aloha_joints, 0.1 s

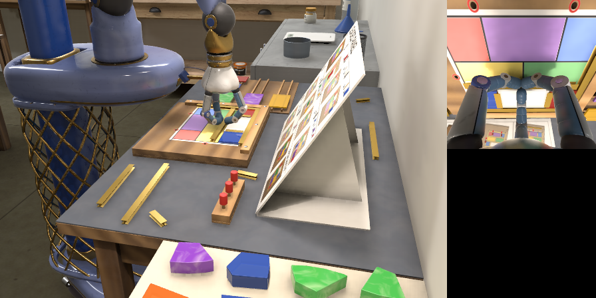R joints 30 34 7 125 -10 22 -74, 397 -143 21, 0 1 -100, 49 87 0, 5, tips 0 -8 132, 7 3 132, -14 8 132. Torso joints 585. Base. Camera 665 -1079 435, -24 86 -45, 97 26 -2
[0.519, 0.593, 0.130, 2.184, -0.183, 0.381, -1.296, 0.04, 0.000, -0.008, 0.132, 0.007, 0.003, 0.132, -0.014, 0.008, 0.132, 0.585, 0.000, 0.000, 0.000]

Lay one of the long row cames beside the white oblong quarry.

[0.517, 0.595, 0.129, 2.183, -0.183, 0.380, -1.295, 0.25, 0.000, -0.030, 0.144, 0.026, 0.015, 0.143, -0.029, 0.016, 0.143, 0.585, 0.000, 0.000, 0.000]
